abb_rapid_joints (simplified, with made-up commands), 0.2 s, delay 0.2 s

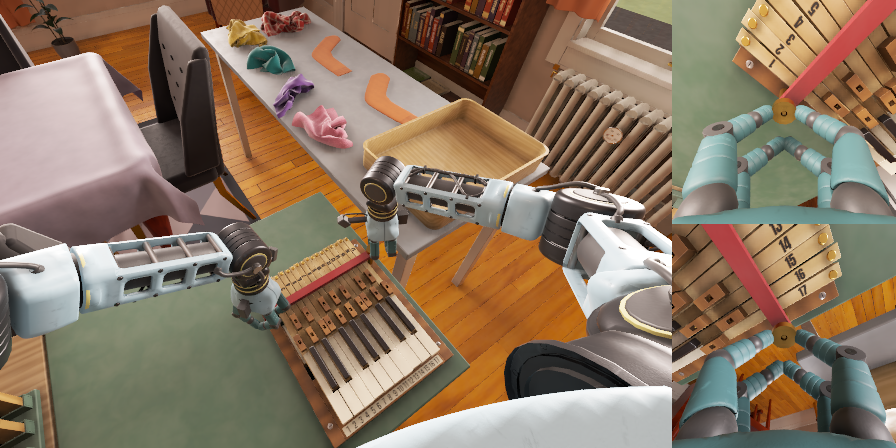R joints 44 50 -66 86 60 -80 55, 469 -303 84, -3 -7 -100, 94 -35 0, 18, tips 19 -17 130, 19 18 130, -19 4 126, -19 -6 127. L joints 81 3 -120 76 -90 62 -56, 419 -5 84, -6 5 -100, -65 -76 0, 19, tips 19 17 130, 19 -18 131, -19 -4 126, -19 6 126. Torso joints 836. Base. Camera 122 -33 729, 56 -25 -79, -41 -91 0
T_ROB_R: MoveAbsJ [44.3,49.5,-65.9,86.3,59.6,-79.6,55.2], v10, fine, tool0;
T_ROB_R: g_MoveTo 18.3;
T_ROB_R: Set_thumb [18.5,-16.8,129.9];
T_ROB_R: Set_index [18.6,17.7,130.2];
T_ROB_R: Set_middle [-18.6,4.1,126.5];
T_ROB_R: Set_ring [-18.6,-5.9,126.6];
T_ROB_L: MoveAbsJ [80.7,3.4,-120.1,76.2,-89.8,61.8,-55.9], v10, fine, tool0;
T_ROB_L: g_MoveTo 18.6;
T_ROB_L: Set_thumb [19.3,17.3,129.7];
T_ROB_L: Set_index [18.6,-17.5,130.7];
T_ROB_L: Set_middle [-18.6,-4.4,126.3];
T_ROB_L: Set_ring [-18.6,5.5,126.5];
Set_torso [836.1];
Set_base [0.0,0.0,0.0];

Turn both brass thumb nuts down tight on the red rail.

T_ROB_R: MoveAbsJ [41.9,48.6,-62.2,86.2,59.6,-81.8,78.0], v80, fine, tool0;
T_ROB_R: g_MoveTo 4.7;
T_ROB_R: Set_thumb [18.3,-11.0,127.9];
T_ROB_R: Set_index [18.6,8.7,127.2];
T_ROB_R: Set_middle [-18.6,-1.9,123.5];
T_ROB_R: Set_ring [-18.6,0.1,123.6];
T_ROB_L: MoveAbsJ [81.1,3.1,-120.6,76.0,-91.1,62.3,-79.4], v20, fine, tool0;
T_ROB_L: g_MoveTo 4.5;
T_ROB_L: Set_thumb [19.6,11.2,127.7];
T_ROB_L: Set_index [18.6,-7.0,126.9];
T_ROB_L: Set_middle [-18.6,1.6,123.3];
T_ROB_L: Set_ring [-18.6,-0.5,123.5];
